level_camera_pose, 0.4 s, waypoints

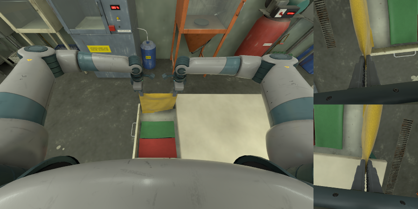R 126 594 454, 0 100 8, 1 -8 100, 5. L -107 594 457, 0 100 8, 0 8 -100, 5. Base. Head 0 58. Camera 1563, 0 85 53, 100 0 0
R531648363500600508501492600005 L473649364500600508500508400005 B500500500 E500500

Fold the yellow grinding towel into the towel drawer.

R531646370500600506501494600000 L473646372500600506500506400004
